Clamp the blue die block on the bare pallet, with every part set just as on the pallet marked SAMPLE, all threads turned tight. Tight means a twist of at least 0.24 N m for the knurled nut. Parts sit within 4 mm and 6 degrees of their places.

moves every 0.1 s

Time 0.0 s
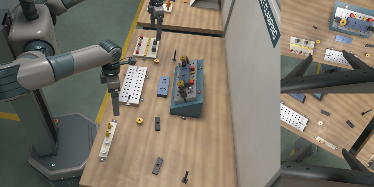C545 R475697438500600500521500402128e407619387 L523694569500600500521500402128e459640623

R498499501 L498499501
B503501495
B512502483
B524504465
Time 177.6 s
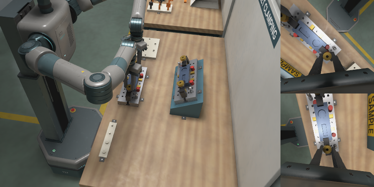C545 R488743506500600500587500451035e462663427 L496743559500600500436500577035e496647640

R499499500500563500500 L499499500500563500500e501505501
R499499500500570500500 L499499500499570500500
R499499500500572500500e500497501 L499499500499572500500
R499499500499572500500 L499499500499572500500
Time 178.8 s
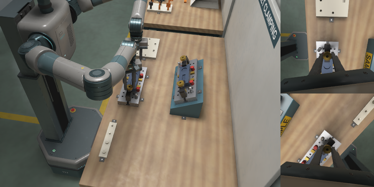C545 R488743506500600500403500475035e462659427 L496743560501600500599499489035e497654641

R498499500500572500500 L498499500500573501500
R498499500500572500500 L499499500500573501500
R498499500500573500500e501496503 L498499500500573500500
R498499500500573500500 L498499500500572500500
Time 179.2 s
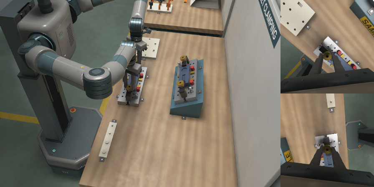C545 R488743506500600500415500553035e462658427 L496743560500600500560500420035e497656642

R498499500500573500500 L498499500500572500500e501506500
R499499500500572501500 L499499500500572500500
R499499500500572501500e501495503 L499499500500573500500
R499499501500573500500 L499499500500573500500
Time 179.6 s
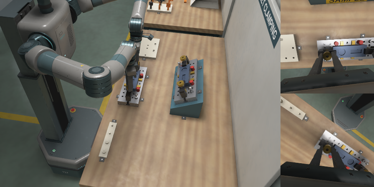C545 R488743506500600500481500598035e462656428 L496744560500600500482500402035e497657642

R499499501500573500500 L499499500500573500500e501506499
R498499501499573500500 L499499500500573500500
R499499500500572500500 L498499500500573500500e501504499
R499499500500569500500 L498499500500569500500
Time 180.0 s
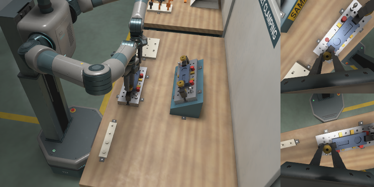C545 R488743506500600500559500580035e462654429 L496744560500600500416500446035e498659643

R499499500500550500500 L498499500500550500500
R499499500500528500512 L498499500500527500512
hold
L499499500
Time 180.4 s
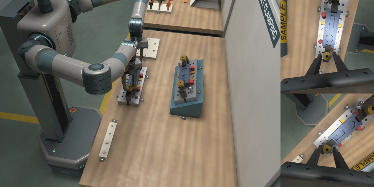C545 R488743506500600500588500547047e462654429 L496744559500600500401500487047e498660643

hold
R499500500500496500500 L500499500500496500500
R499500500500477500500e501499503 L499499500500478500500
R498499500500455500500 L499499500500455500500e500498498
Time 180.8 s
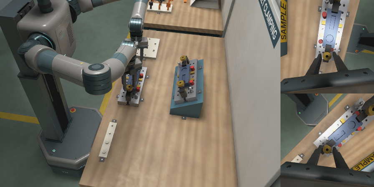C545 R488743506500600500585500552047e462654429 L496744559500600500402500481047e498660643

R499499501500438500500 L499499500500438500500
R498499501500430500500 L499499500500430500500e500496499
R499499500500428500500 L499499500500428500500
R499499500500427500500 L499500500500428500500e500496499
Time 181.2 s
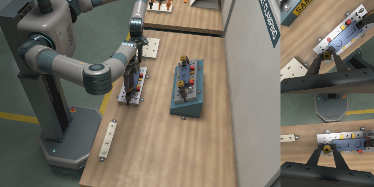C545 R488743506500600499528501596047e462655429 L496743559500600500439500421047e498658642

R499499500501428500500 L499500500500428500500
R499499500501428500500e500507498 L499499500499428500500e499495499
R499499500501428500500 L499499501499427500500
R499499500500427500500 L499498501500427500500
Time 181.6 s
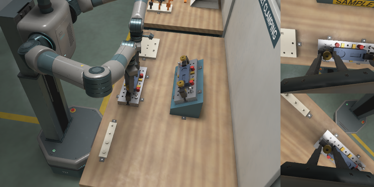C545 R488743506500600500449500586047e462657428 L496744559500600500516500401047e497657642

R499499500500427500500e501505500 L498499501500427500500e499494498
R499500500500427500500 L499499500500427500500
R499499500500428500500 L499499500500428500500
R499499500500428500500e501505500 L499499500500428500500
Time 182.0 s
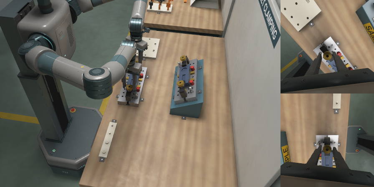C545 R488743506500600499402500521047e462658428 L496744560500600500584500445047e497655642

R499499500500428500500 L499499500500428500500
R499499500500427500500 L499499500500427500500e500495498
R499500500500427501500 L499499500500427500500
R499499500500427501500e501504500 L499499500500427500500e499493498
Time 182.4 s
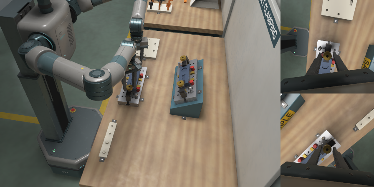C545 R488743506500600499418500443047e462660427 L496743560500600500597500524047e497653641

R499499500500428501500 L498500500500428500500
R499499501500428500500 L499499500500428499500
R499499501500428500500e500504500 L499499500500428499500e500494497
R499499501500427500500 L499499500500427499500
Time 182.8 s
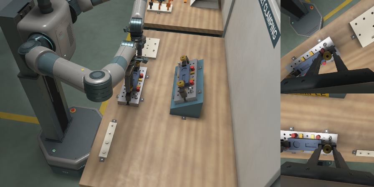C545 R488743506500600499485499401047e462661427 L496744560500600500549500587047e497651641

R499499500500427500500 L499499500500427500500
R499499500500427500500e500504500 L498499500500427500500e500495497
R499500500500428500500 L499499500500428500500
R499500500500431500500 L499499500500431500500e499492497
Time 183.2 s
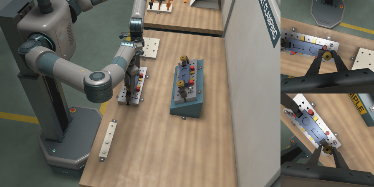C545 R488743506500600500563500422047e462662427 L496744559500600500469500595047e496649640

R499499500500450500500 L499499501500450500500
R499499500
R499499500500490500500 L499499501500490500500
L499500500
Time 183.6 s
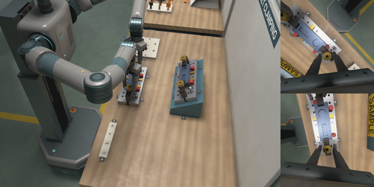C545 R488743506500600500590500456047e462663427 L496743560500600500432500573047e496647640

hold
hold
R499499501500500500460 L499499500500500500460
R499499501500500500460 L499499500500500500460
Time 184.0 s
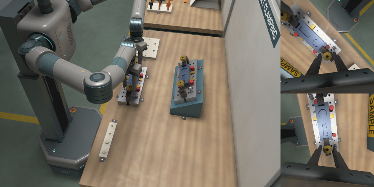C545 R488743506500600500590500457035e462663427 L496744559500600500431500573036e496648640

R499499501500500500465 L499499501500500500464
hold
hold
hold
R499499500500513500500 L499499500500513500500
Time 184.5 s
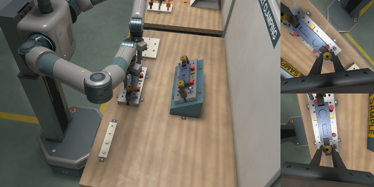C545 R488743506500600500590500457035e462663427 L496744560500600500431500573035e496648640

R499499500500534500500e500499500 L499499500500534500500
R499499500500555500500 L499499500500555500500
R499499500500567499500e500496501 L499499500500567500500e502508501
R499499500500571499500 L499499500500571500500
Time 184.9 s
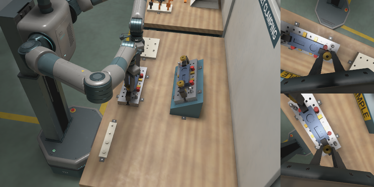C545 R488743506500600500559500419035e462663427 L496744560500600500473500596035e496650640

R499499500499572500500 L499499500500572500500e501505501
R499499500500573500500e500496501 L499499500499573500500
R499499500499573500500 L499499500499573500500
R499499500499573500500 L499499500499573500500
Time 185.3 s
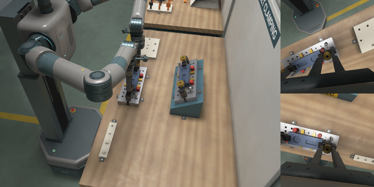C545 R488743506500600500482500402035e462661427 L496744560500600500552500585035e497651641

R499499500499572500500 L498499499499573500500e501507502
R499499500500573500500 L498499499500573500500
R498499500500573499500e500495501 L498499499500572500500
R498499500500573499500 L498499499500572500500
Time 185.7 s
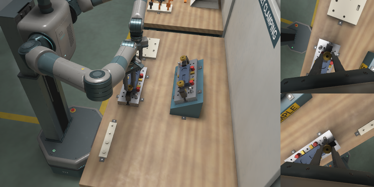C545 R488743506500600500415500447035e462660427 L496744560500600501598500520035e497653641

R498499500500572500500 L498499500499572500500
R498499500500572500500e501496502 L498499500499573501500e500508503
R498499500500573501500 L499499500500573501500
R498499500500573500500 L499499500500573501500
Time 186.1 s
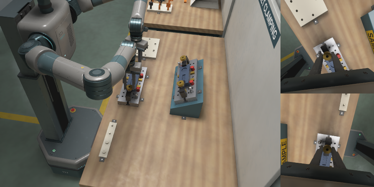C545 R488743506500600500403501525035e462658427 L496744560500600500581500442035e497655642

R498499500500573500500e501496503 L499499500500573500500e501506500
R498499500500572500500 L498499500500573500500
R498499500500573501500 L498499500500572500500
R498499500500573501500e501496502 L498499500500572500500e501506500
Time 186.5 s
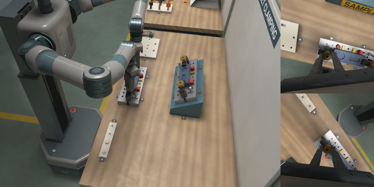C545 R488744506501600500453501588035e462657428 L496744560500600500513500401035e497657642

R499499500500573501500 L499499500500572500500
R499499501500572500500 L499499500500573500500
R499499501500572500500e501495503 L499499500500573500500e500504501
R499499501500572499500 L499499500500573500500
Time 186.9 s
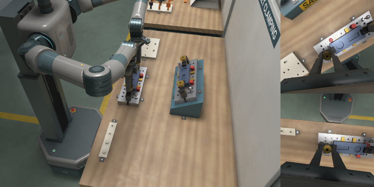C545 R488744506500600500532500595035e462655428 L496744560500600500436501423035e498659642

R499499500500573500500 L498499500500573500500
R499499500500561500500 L498499500500560500500
R499499500500539500500 L498499500500539501500
R499499500500518500512 L499499500500518501512
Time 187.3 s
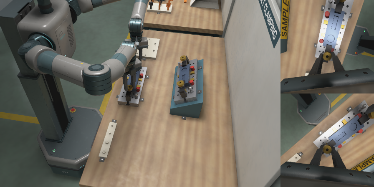C545 R488744506499600500586500551035e462654428 L496744560501600500402501483035e498660642

hold
hold
hold
R499499500500487500500 L499500500499487500500e500499499
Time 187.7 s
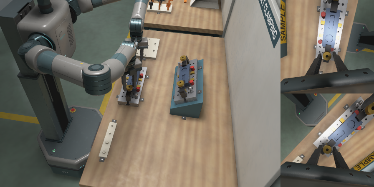C545 R488744506500600500588500547047e462654428 L496744559500600500401500488047e498660643

R499499500500466500500 L499499500499465500500
R499499500500445500500e501502501 L499499500500445500500e500495499
R498499501500433500500 L499499500500433500500
R499499501500429499500 L499499500500429500500
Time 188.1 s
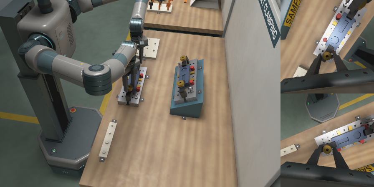C545 R488744506499600500556501583047e462655429 L496744559500600500418500443047e498659643

R499499500500428500500 L498499500500428500500e500497499
R499499500500427500500 L498499500500427500500
R499499500500427500500e501505499 L499499500500427500500e500496498
R499499500501427500500 L499499500500427500500
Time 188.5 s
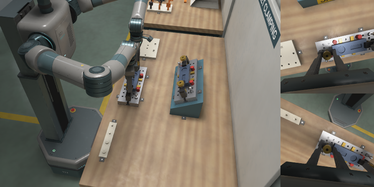C545 R488743506500600499478501597047e462657428 L496744559500600500486500401047e498658642

R499499500501428500500 L499499500500428500500e500496498
R499499500500428500500 L499499500500428500500
R499499500500428500500e501504500 L499499500500428500500e499495499
R499500500500427500500 L499500500500427500500
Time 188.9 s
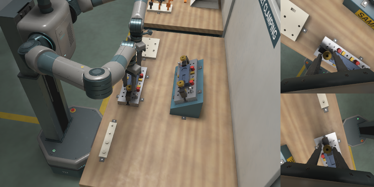C545 R488743506500600499414500550047e462658428 L496744559500600500563500422047e497656642

R499500501500427500500 L499500501500427500500e499494500
R499499500500427500500 L499499500500427500500
R499499500500428501500e501504500 L499498500500428500500
R499499500500428501500 L499499500500428500500
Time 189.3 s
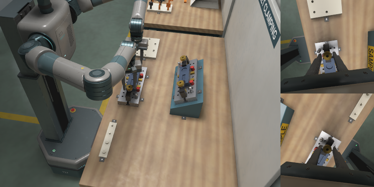C545 R488743506500600500404500471047e462660427 L496744559500600500600500494047e497654641

R499499500500428501500 L499499500500428500500
R499499501500427500500e501504500 L499500500500427499500e500495498
R499499500500427500500 L499499500500427499500
R499499500500427500500 L498499500500427499500e500494497
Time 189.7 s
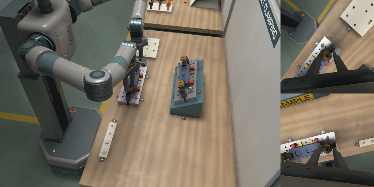C545 R488743506500600499456499410047e462661427 L496744559500600500573500569047e497653641

R498499500500428500500 L498499501500428500500e499494498
R499499500500428500500 L499499501500428500500
R499500500500428500500e500504499 L499499500500428500500
R499500500500427500500 L499499500500427500500
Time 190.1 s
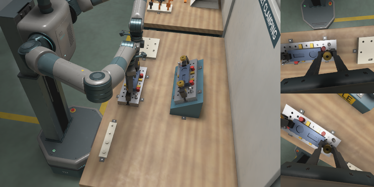C545 R488743506500600500536500407047e462662427 L496744560500600500500500600047e496650640

R499500500500427500500 L499499500500427500500e499492497
R499499500500439500500 L499499501500440500500
R499499500500461500500 L499499500500462500500
L499499500
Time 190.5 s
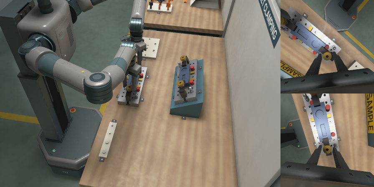C545 R488744506500600500588500453047e462663426 L496744559500600500435500576047e496648640

R499499501
L499499500500499500500
hold
hold
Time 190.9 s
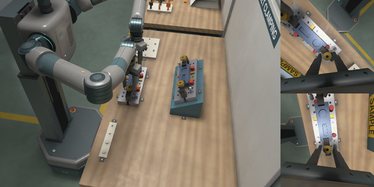C545 R488744506500600500590500457047e462663427 L496744559500600500431500573047e496648640

R499499500500500500460 L499499501500500500460
R499499500500500500460 L499500501500500500460
R499499500500500500461 L499500501500500500460
hold
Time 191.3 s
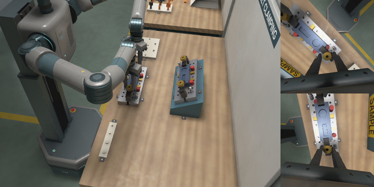C545 R488744506500600500590500457035e462663427 L496744560500600500432500573047e496648640

L499499500
hold
L499499500500500500490
L499499500500500500490
L499499500500500500490
hold
R499499500500504500500 L499499500500504499500
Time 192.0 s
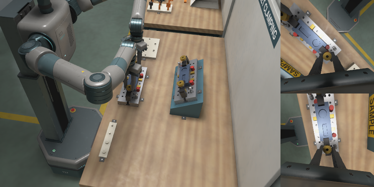C545 R488744506500600500590500457035e462663426 L496744560500600500431500573035e496648640

R499499500500523500500e501498502 L499499500500523499500
R499499500500545500500 L499499500500545499500
R499499500499563500500 L499499500500562500500
R499499500499570500500e501497502 L499499500500569500500e502510503
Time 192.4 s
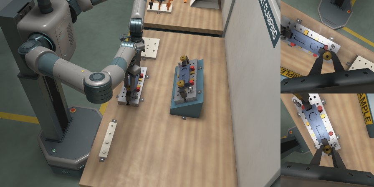C545 R488744506500600500567500426035e462663427 L496744560500600500464500593035e496649640

R499499500499572500500 L499499500499572500500
R499499500500572500500 L499499500499573500500e501508503
R499499500500573500500 L499499500499573500500
R499499500500573500500e500496501 L499499499500573500500
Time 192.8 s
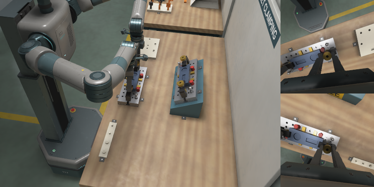C545 R488744506500600500492500400035e462662427 L496744560500600500543500590035e497652641

R498499500500573500500 L499499499500572500500e501506501
R498499500499572500500 L498499499500572500500
R498499500499572500500 L498499500500572501500
R498499500499572500500e501497502 L498499500500573501500e501506502
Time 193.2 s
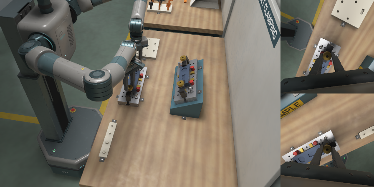C545 R488744506500600500422500438035e462660427 L496744560501600500595499530035e497653641

R498499500500573500500 L498499500500573501500
R498499500500573500500e501496503 L498499500500573501500
R498499500500573500500 L498499500500573500500
R498499500500573500500 L498499500500573500500e501506501
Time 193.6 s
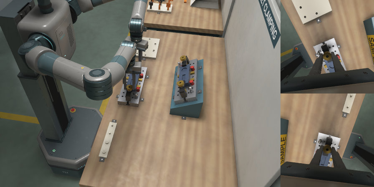C545 R488744506500600500401500515035e462659427 L496744559500600500587500450035e497655642

R498499500500573500500 L499499500500573500500
R498499500500573500500e501495503 L499499500500572500500
R498499500500572500500 L499499500500572500500
R499499500500572501500 L499499500500572500500e501506499
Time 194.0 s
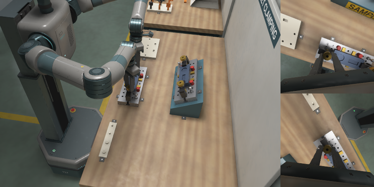C545 R488744506501600500444501583035e462657428 L496744559500600500523500403035e497657642

R499499501500572501500 L499499500500573500500
R499499501500573500500e501496503 L499499500500573500500e501504500
R499499501500573500500 L499499500500573500500
R499499501500573499500 L498499500500573500500
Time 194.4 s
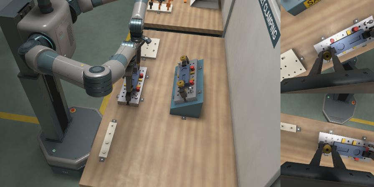C545 R488744506500600499522501597035e462656428 L496744560500600500444500417035e498658642

R499499500500573500500e500495502 L498499500500573500500e501505501
R499499500500569500500 L498499500500569500500
R499499500500550500500 L499499500500550500500
R499499500500528500512 L499499500500527500512
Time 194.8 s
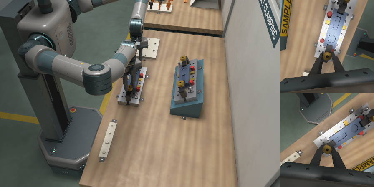C545 R488744506500600500584500555035e462654429 L496744560501600500402501479035e498660642

hold
hold
hold
R499499500500496500500 L499499500500496500500
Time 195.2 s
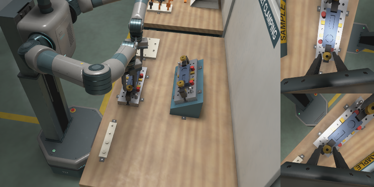C545 R488744506499600500588500547047e462654429 L496744559500600500401500487047e498660642

R498499500500477500500 L499499500500478500500e500498500
R498499501500455500500 L499499500500455500500
R498500501500437500500e501505499 L499499500500438500500
R499499500500430499500 L498499500499430500500
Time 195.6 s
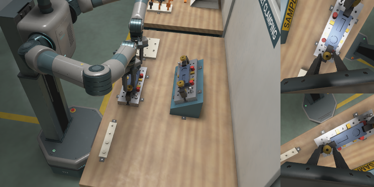C545 R487744506499600500564501577047e462655429 L496744559500600500413500451047e498659642

R500499500500428500500 L498500500499428500500e499495500
R499499500500428500500e501504500 L498500501499428500500
R499499500500427500500 L499499500500428500500
R499499500501427500500 L499498500500427500500
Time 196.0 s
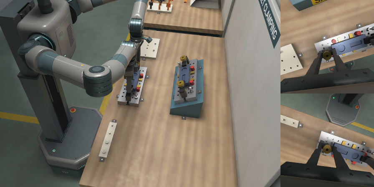C545 R488744506500600499488501599047e462656428 L496744560500600500476500403047e497657642

R499500500501427500500 L499499500500427500500
R499500500500428500500e501506499 L499499500500427500500e500498499
R499499500500428500500 L499499500500428500500
R499499501500428500500 L499499500499428500500e499494499
